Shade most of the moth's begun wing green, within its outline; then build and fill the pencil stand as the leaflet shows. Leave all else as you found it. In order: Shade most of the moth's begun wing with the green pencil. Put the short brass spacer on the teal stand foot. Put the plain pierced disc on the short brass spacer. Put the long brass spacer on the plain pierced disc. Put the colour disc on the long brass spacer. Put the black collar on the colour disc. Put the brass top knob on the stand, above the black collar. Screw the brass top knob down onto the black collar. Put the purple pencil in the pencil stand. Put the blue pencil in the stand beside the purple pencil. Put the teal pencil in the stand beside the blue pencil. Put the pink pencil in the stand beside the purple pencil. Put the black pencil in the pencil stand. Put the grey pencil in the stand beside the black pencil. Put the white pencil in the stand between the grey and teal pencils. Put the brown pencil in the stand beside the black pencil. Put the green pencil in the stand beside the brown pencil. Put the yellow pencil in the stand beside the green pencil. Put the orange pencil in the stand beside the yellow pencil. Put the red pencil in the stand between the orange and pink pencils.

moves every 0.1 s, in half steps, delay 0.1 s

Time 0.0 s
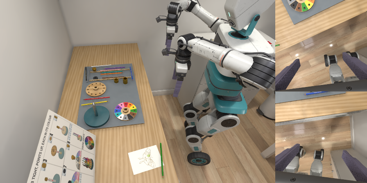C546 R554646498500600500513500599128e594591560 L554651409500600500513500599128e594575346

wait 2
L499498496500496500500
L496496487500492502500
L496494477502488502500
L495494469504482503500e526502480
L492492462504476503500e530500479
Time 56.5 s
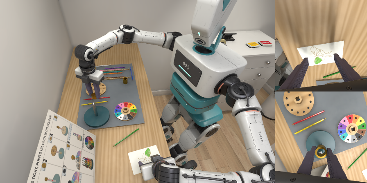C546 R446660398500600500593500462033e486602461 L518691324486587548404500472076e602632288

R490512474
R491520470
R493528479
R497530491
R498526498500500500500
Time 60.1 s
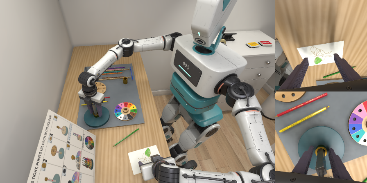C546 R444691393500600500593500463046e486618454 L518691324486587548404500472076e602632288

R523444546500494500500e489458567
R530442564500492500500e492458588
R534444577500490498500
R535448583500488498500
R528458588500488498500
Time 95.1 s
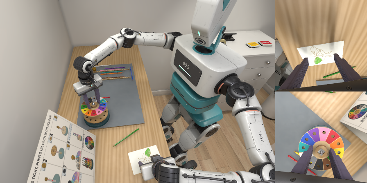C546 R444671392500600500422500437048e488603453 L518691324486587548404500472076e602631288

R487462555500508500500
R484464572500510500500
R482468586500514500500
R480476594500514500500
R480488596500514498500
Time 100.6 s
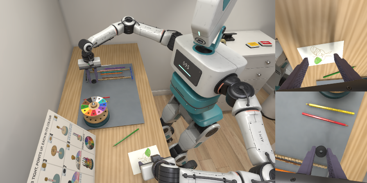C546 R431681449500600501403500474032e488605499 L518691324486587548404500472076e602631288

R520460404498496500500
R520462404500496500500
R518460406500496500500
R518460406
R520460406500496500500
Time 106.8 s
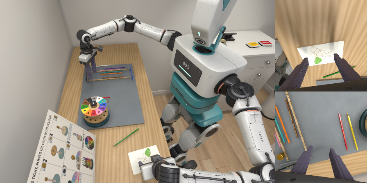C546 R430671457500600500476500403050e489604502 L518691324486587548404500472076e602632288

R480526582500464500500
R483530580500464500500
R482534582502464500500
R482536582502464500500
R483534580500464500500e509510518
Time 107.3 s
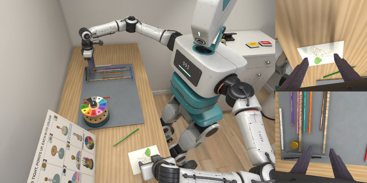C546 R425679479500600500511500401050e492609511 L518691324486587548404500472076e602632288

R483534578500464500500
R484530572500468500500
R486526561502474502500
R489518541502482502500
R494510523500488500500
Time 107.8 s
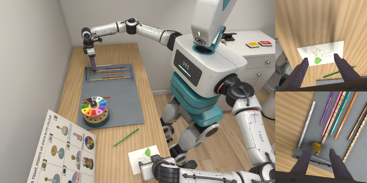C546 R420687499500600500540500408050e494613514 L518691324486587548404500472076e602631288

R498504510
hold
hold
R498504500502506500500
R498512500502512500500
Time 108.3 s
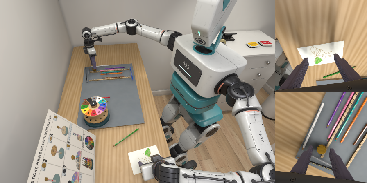C546 R420689502500600499545499411050e493614514 L518691324486587548404500472076e602631288

R498520498500520500500
R499526496500526500500
R501524496500524500500
R500516498500518502460
R500508500500510502460
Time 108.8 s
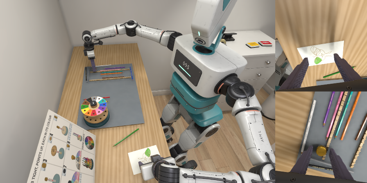C546 R419694502500600500528500404050e493616513 L518691324486587548404500472076e602631288

R500504500500504500460
R500502500500502500460
R500500500500500500490
R500500500500500500490
R500500500500500500490
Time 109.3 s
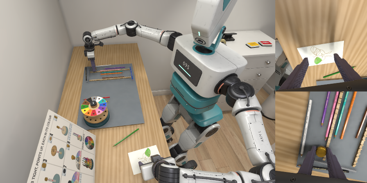C546 R419695502500600500523500403031e493616514 L518691324486587548404500472076e602631288

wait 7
R500494500
R501488496500498500500
R502478486500492500500
R504472476500486500500
R508468455498478500500
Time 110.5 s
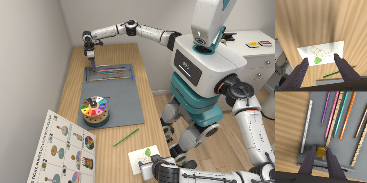C546 R419693501499600501525501403031e493615514 L517691324486587548404500472076e602631288

R511464433496470499500
R512472437500466498500
R513478435500464498500
R515480432500464500500
R515478432498464500500
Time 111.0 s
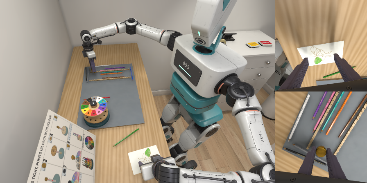C546 R422685486500600501551501414031e492612512 L518691324486587548404500472076e602631288

R513478433498464500500
R513480433500464500500
R515480432500464500500e490482474
R515478432500464498500
R513478431500464498500
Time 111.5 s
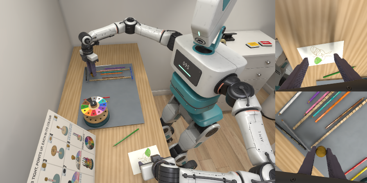C546 R426680468499600500577501437031e490609507 L518691324486587548404500472076e602631288

R513480433498462500500
R513480433498462500500
R513478433500464500500
R513478431500464500500
R513480431500464500500
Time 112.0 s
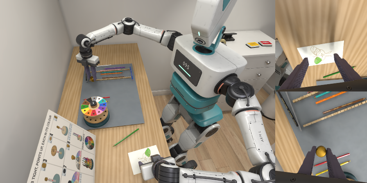C546 R430674449500600500595500468031e487606497 L518691324486587548404500472076e602631288

R515480432500464500500
R515480434500464500500
R513478433500464500500
R513478431498464500500
R515480432500464500500
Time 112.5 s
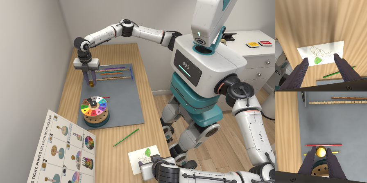C546 R434669430500600500600500502031e485604485 L518691324486587548404500472076e602631288

R515480434500464500500
R513478433500462500500
R513480433500462500500
R513480431500464500500
R513480433500466502500
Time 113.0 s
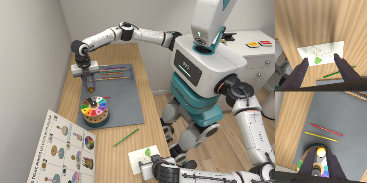C546 R438663412501600500593499537031e485602469 L518691324486587548404500472076e602631288

R512482441500468502500
R510484451500472500500
R508488465500480500500
R504494478500488500500
R501496492
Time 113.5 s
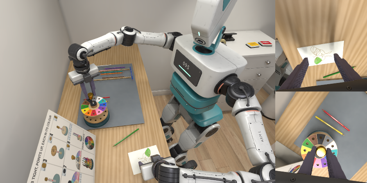C546 R441659397500600500579499561031e488601454 L518691324486587548404500472076e602631288

R500498498
hold
hold
R505500495
R510500489
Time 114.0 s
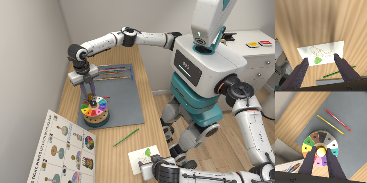C546 R441658396500600500578499563031e489601452 L518691324486587548404500472076e602632288

R513502484500500502500
R515504482
R510506487
R505508495
R502512498
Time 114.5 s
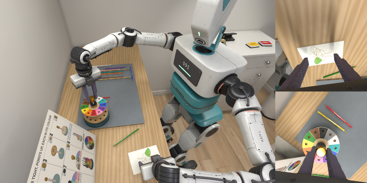C546 R444659392499600500578500562031e489601452 L518691324486587548404500472076e602632288

R500512500
R500508500
R500504500
hold
hold
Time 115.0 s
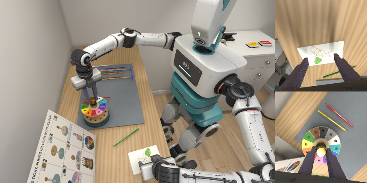C546 R444662392500600500578500562031e489602452 L518691324486587548404500472076e602631288

R502502500498546500500
R502502500498592500500
R502502500500606500500e502492498
R502502500500608500500
R502502500500610500500
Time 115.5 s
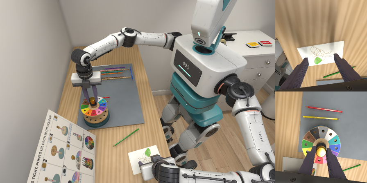C546 R444662392500600500600500504031e489602452 L518691324486587548404500472076e602632288

R502502500500610500500
R502502500498610500500
R502502500498608500500
R502502500500608498500
R502502500500610498500
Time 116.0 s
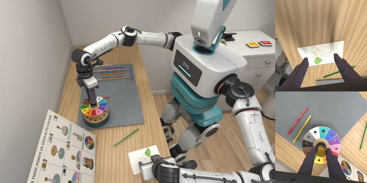C546 R444662392499600500563500422031e489600452 L518691324486587548404500472076e602632288

R502502500498610500500
R502502500498608500500e502490502
R502502500498608498500
R502502500498608498500
R502502500498608500500
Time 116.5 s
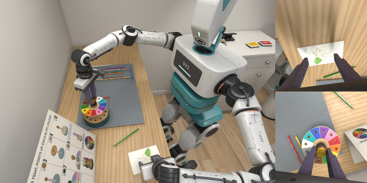C546 R444662392500600500456500410031e490599451 L518691324486587548404500472076e602632288

R502502498498608500500
R502502498498608500500
R502502500500608500500
R502502500500608500500
R502504500500602500513
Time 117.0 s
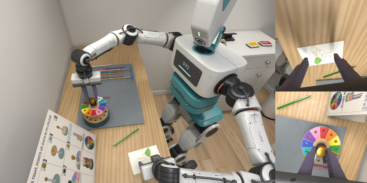C546 R444662392500600500400500492031e490598451 L518691324486587548404500472076e602632288

R502504500500564500500
hold
hold
hold
hold
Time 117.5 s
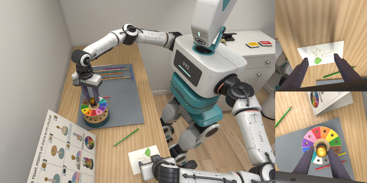C546 R444662392500600500405500530044e490597451 L518691324486587548404500472076e602632288

R498498498500492500500
R498498498500456500500
R500500500500416500500
R500500502500398502500
R500500500500394502500
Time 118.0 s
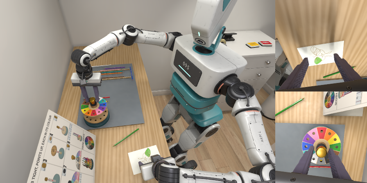C546 R444662392500600500401500487044e490598451 L518691324486587548404500472076e602632288

R500500500500394500500
R500500500502394500500
R500500500502394500500
R500500500500394500500e500498500
R498500500500394500500
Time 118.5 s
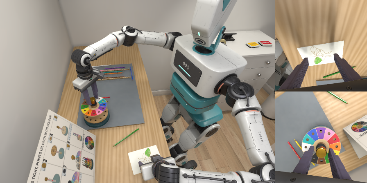C546 R444662392500600500458500409044e490599452 L518691324486587548404500472076e602632288

R500500500500394500500
R502502500500394500500
R500500500500394500500
R498500500500394500500
R500500500500394500500
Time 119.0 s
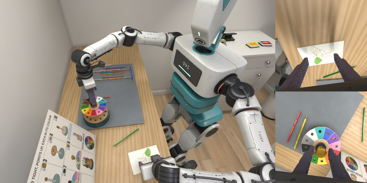C546 R444662392500600500554500416044e489600452 L518691324486587548404500472076e602632288

R500500500500394500500
R500500500500394500500
R500500500500396500500
R500500500500396500500
R500500500500394502500
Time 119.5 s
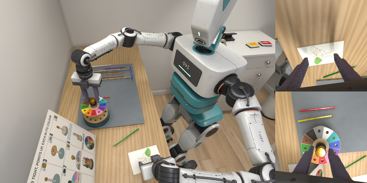C546 R444662392500600500600500500044e489602452 L518691324486587548404500472076e602632288

R500500500500394502500
R500500500502394500500
R500500500502394500500
R500500498500394500500
R500502500502394500500
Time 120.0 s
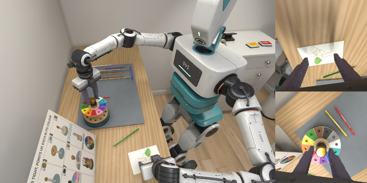C546 R444662392500600500561501579044e488603453 L518691324486587548404500472076e602632288

R500502500502394500500
R500500500500402500500
R500498500500438500500
hold
hold
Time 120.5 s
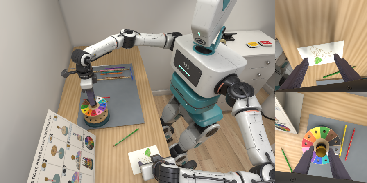C546 R444662392500600500478500598044e488604453 L518691324486587548404500472076e602632288

R500500500500500500460
R500500500500500500460
R500500500500500500460
hold
R500500500500500500469
hold
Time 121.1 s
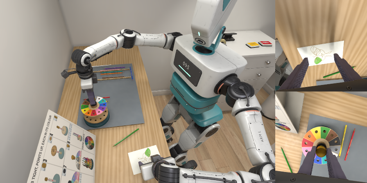C546 R444662392500600500478500597031e488604452 L518691324486587548404500472076e602632288

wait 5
R500500500500546500500
R500500500500590500500e502490498
R500500500500604500500
R500500500500606500500
R500500500498606500500
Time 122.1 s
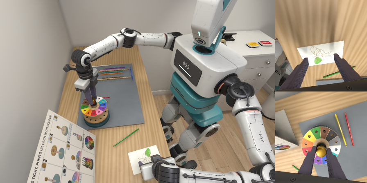C546 R444662392500600500540500592031e489602452 L518691324486587548404500472076e602631288

R500500500498606500500
R500500500500606500500
R500500500500606500500
R500500500498606500500
R502500500498606500500
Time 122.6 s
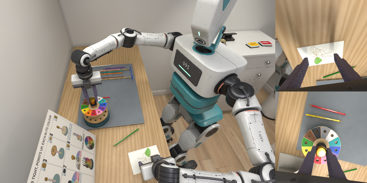C546 R444662392500600500599500515031e489602452 L518691324486587548404500472076e602631288

R502500500500606500500
R502500500500606500500
R502500500500606500500
R502500500500606500500
R502500500500606500500e504488501
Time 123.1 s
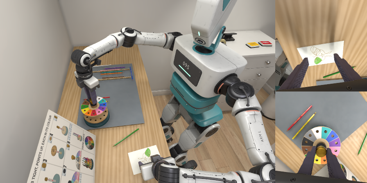C546 R444662392500600500573500432031e489601452 L517691324486587548404500472076e602631288

R502500500500606500500
R502500500500606500500
R502500500498606500500
R502500500498606500500
R502500498498606500500
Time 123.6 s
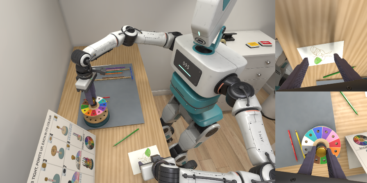C546 R444662392500600500472500404031e490599452 L517691324486587548404500472076e602631288

R502500498498606500500
R502500498498606500500
R502500498498606500500
R502500498498606502500
R502500498500604502500
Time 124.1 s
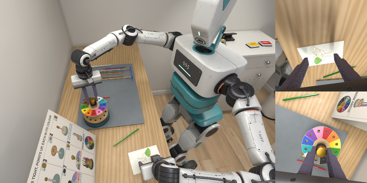C546 R444662392500600500404500473031e490598451 L518691324486587548404500472076e602631288

R502500498500598500513
R500500498500562500500
hold
R500500500
R500500502500492500500
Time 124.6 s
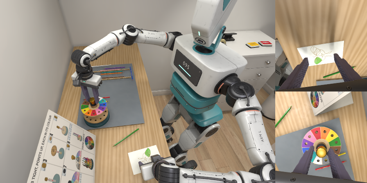C546 R444663392500600500404500529044e490597451 L518691324486587548404500472076e602631288

R500500502500456500500
R500500500500416500500
R500500500500398500500
R500500500500394500500
R500500500500394500500
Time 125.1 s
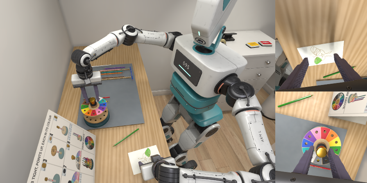C546 R444662392500600500403500477044e490598451 L518691324486587548404500472076e602631288

R500500498500394500500
R500502500500394502500
R500500500500394500500
R498500502502394500500
R500500498500394500500e502498498
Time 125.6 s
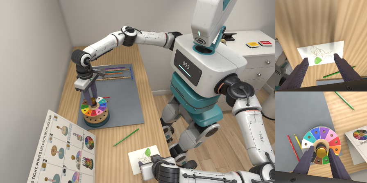C546 R444663392500600500467500405044e489600452 L518691324486587548404500472076e602631288

R500500500500394500500
R500498500500394500500
R500500500500394500500
R500500500500394500500
R500500500500394500500
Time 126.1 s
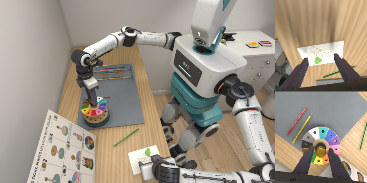C546 R444662392500600500570500429044e489600452 L518691324486587548404500472076e602632288

R500500500500394500500
R500502502500394500500
R500500500500394500500
R500500500502394500500
R500500498502394500500
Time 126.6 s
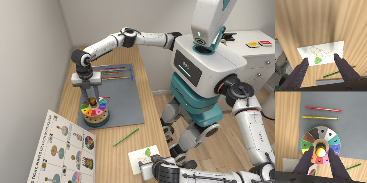C546 R444662392500600500598500521044e489602452 L518691324486587548404500472076e602632288

R500500498500394500500
R500500500500396500500
R500500502500396500500
R500502500500394500500
R500502500502394500500
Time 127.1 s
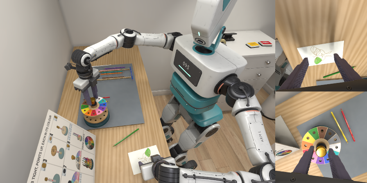C546 R444662392500600500535500594044e488603452 L518691324486587548404500472076e602632288

R500500500502400500500
R500498500500438500500
hold
R500500500500498500500
R500500498500500500460
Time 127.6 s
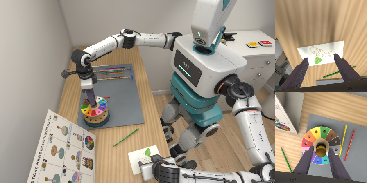C546 R444663392500600500478500597044e488604452 L518691324486587548404500472076e602632288

R500500498500500500460
R500500500500500500460
hold
hold
R500500500500500500469
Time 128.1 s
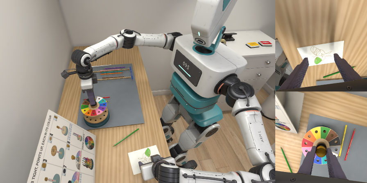C546 R444663392500600500477500597031e488604452 L518691324486587548404500472076e602632288

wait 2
R500500500500546500500
R500500500500590500500
R500500500500604500500e504490503
R500500500500606500500
R500500500500606500500
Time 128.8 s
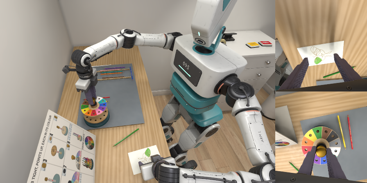C546 R444663392500600500530500595031e489603452 L518691324486587548404500472076e602631288

R500500500498606500500
R500500500498606500500
R500500500500606500500
R500500500500606500500
R502500500500606502500
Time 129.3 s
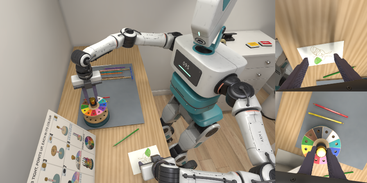C546 R444663392500600500597500526031e489602452 L518691324486587548404500472076e602631288

R502500500500606502500
R502500500500606500500
R502500500500606500500
R502500500500606500500
R502500500500606500500
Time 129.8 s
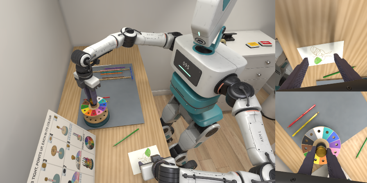C546 R444663392500600500573500432031e489601452 L518691324486587548404500472076e602631288

R502500500500606500500
R502500500500606500500e504488499
R502500500498606500500
R502500500498606500500
R502500498498606500500
